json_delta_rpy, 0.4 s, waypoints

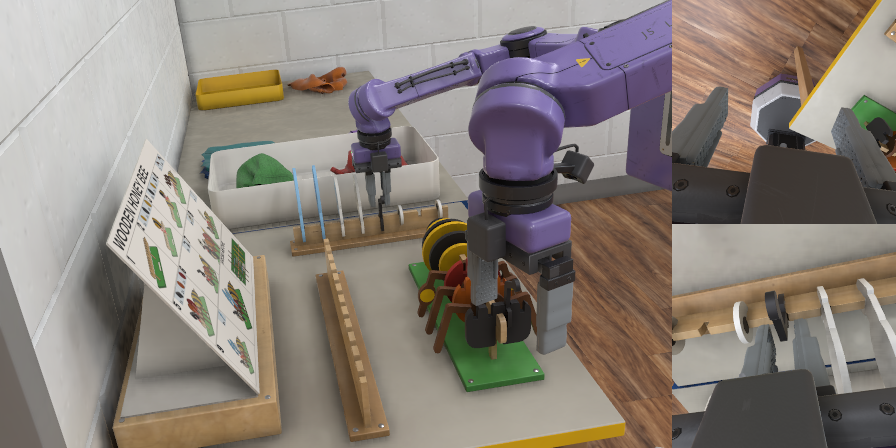R 354 -600 94, -1 -3 -100, 95 -32 0, 19. L 590 140 288, 0 0 -100, 0 -100 0, 94. Base. Camera 982 625 688, -36 -83 -42, -90 43 -10

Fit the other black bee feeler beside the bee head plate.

{"right": {"position": {"x": 0.1, "y": 0.4, "z": -0.3}, "grip": 0.01}, "left": {"position": {"x": -0.6, "y": 0.7, "z": 0.1}}, "base": {"forward": 0.0, "left": 0.0, "turn_left": 0.1}}
